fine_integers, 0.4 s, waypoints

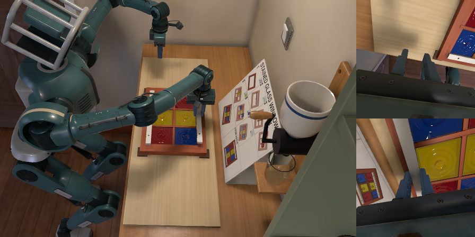R 557 46 67, 0 0 -100, -100 0 0, 19. L 385 324 157, 0 0 -100, 0 -100 0, 32. Base. Camera 438 -934 1118, 2 67 -74, 100 1 4
55716,4567,6700,-22197,22206,-38,1870,38522,32430,15663,-31385,28,-21,3235,0,0,0

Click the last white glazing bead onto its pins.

55587,4293,5411,-22197,22209,-38,0,38521,32429,15662,-31384,27,-19,3235,5,-1,1
